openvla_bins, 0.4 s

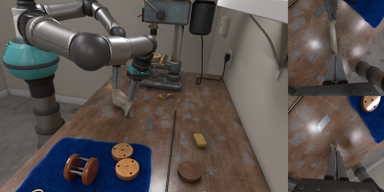R -54 10 785, -29 84 46, -81 4 -58, 2. L -131 -46 885, -7 99 14, -80 3 -60, 2. Camera 466, 4 -89 -46

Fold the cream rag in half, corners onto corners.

157 145 159 117 120 143 11 157 144 159 117 120 144 11
